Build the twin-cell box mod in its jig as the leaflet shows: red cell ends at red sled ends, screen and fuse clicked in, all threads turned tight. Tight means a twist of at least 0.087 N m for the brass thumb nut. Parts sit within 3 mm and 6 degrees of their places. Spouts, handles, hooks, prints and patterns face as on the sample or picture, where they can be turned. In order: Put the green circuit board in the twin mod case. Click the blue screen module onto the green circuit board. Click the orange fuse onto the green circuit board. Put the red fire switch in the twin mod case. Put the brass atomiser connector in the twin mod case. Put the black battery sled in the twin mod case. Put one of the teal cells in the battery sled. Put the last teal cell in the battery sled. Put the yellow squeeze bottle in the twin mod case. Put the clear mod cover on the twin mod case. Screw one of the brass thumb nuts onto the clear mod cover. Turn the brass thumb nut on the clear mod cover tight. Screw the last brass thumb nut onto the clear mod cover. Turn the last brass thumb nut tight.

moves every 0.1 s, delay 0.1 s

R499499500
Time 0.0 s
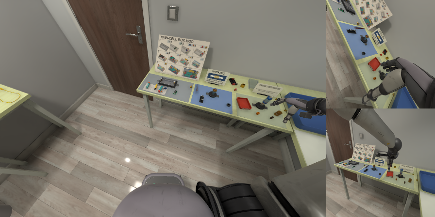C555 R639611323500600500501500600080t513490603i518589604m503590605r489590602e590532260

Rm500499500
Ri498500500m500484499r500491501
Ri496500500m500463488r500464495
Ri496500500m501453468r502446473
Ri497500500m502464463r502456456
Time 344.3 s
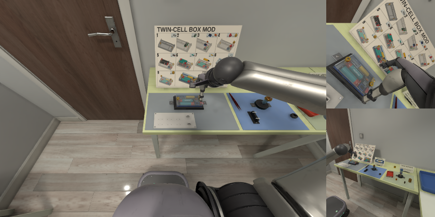C555 R539589338500600501500499600080t513490603i520586605m506590606r492534556e594539262

done
